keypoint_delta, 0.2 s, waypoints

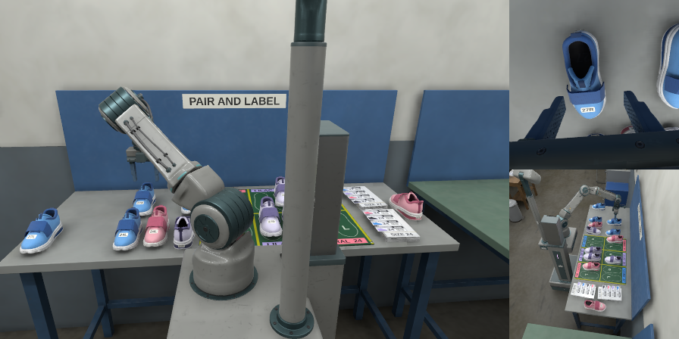R -416 456 1156, 0 100 0, 100 0 7, 72. Base. Camera 585, 0 34 94, 100 -1 0

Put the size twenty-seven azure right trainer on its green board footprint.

R485500497498500501498501501 B500500500
